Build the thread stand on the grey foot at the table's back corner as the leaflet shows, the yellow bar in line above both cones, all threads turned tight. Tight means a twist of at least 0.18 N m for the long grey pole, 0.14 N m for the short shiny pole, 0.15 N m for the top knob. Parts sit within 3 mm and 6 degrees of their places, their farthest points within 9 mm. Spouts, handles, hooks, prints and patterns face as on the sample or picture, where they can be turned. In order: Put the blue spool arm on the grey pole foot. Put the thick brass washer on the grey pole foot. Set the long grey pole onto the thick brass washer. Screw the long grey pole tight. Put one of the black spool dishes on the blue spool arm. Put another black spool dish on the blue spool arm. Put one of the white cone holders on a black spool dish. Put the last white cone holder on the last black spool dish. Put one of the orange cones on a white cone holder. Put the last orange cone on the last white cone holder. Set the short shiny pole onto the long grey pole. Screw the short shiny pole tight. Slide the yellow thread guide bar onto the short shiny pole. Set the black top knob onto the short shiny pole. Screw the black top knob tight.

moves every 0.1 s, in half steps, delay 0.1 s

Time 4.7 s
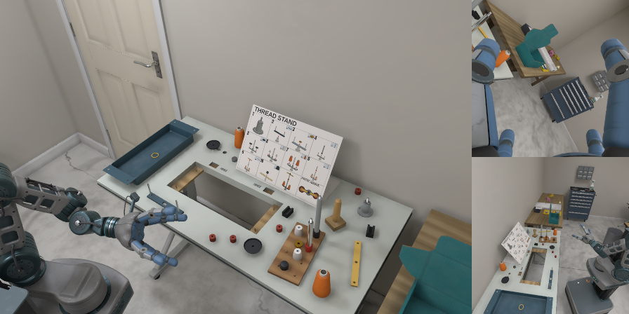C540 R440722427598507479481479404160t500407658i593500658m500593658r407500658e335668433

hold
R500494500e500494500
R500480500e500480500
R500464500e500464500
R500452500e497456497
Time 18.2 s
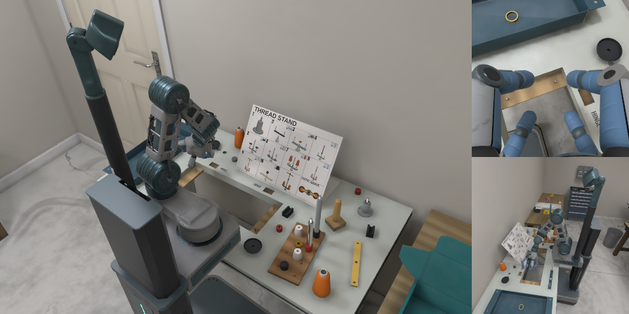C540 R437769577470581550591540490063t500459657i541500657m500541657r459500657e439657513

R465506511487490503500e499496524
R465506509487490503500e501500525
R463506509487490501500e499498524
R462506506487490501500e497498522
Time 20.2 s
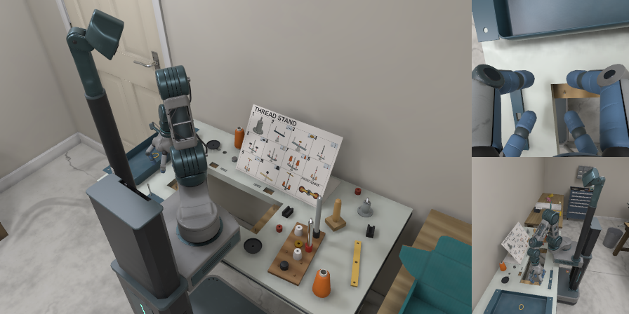C540 R407774568476597500597524502063t500459657i541500657m500541657r459500657e441655526

R491496463496494489500e512498490
R494498462496496491500e513500488
R496496462498496491500e513500486
R498494461500496492500e515498485
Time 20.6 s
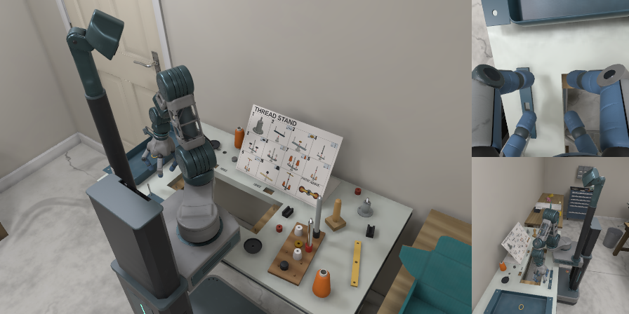C540 R405773560484599496599517505063t500459657i541500657m500541657r459500657e444655524

R498494461500496492500e515498485
R500496461500496492500e515500487
R500496463500496492500e515500487
R502494464502498492500e514500484
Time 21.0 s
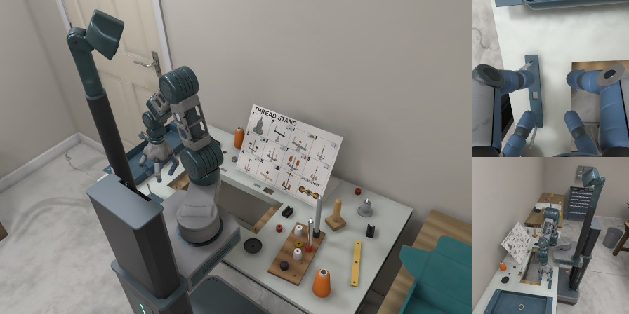C540 R405772551491600496599509508063t500459657i541500657m500541657r459500657e448654519

R502494464501498494500e514498484
R501494465501498494500e513498486
R503494468501498494500e513500486
R504496470501498494500e513500486
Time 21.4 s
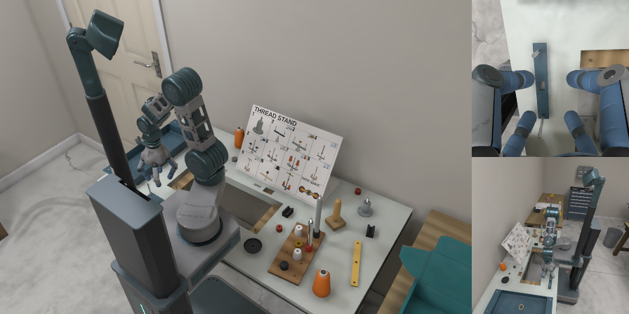C540 R405771544496600497599504509063t500459657i541500657m500541657r459500657e450654516

R504496472501498496500e513500488
R503496476
R503496478502498498500
R504498482
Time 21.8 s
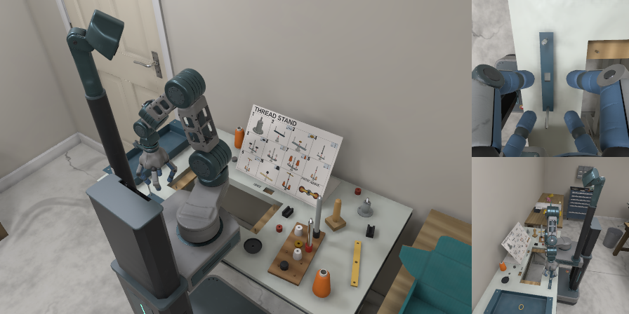C540 R406770538498600499599502511063t500459657i541500657m500541657r459500657e453654514

R503498484500500498500
R502498488500500498500
R502498492
R501498494
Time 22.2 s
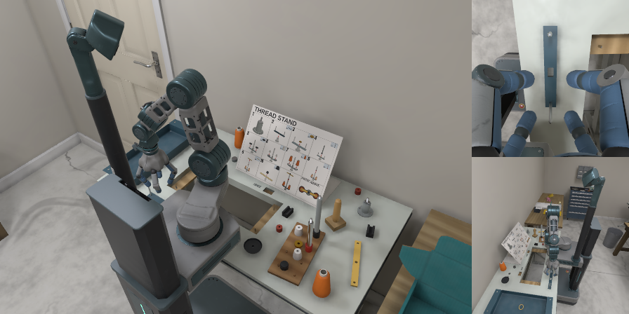C540 R407769535499600500599501511063t500459657i541500657m500541657r459500657e454654512

hold
hold
hold
R500524502500500498500
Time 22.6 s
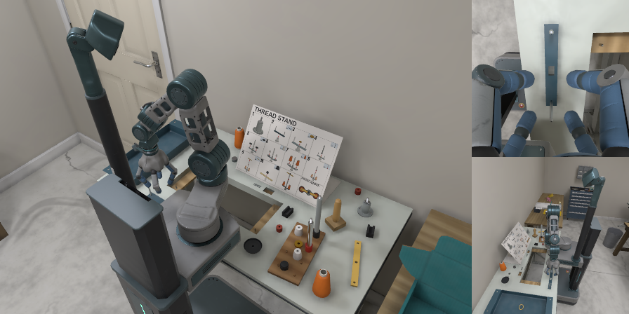C540 R407769535500600500599500511063t500459657i541500657m500541657r459500657e454653512

R500548502e465514519
R500570502e456526525
R502580500
R500582500
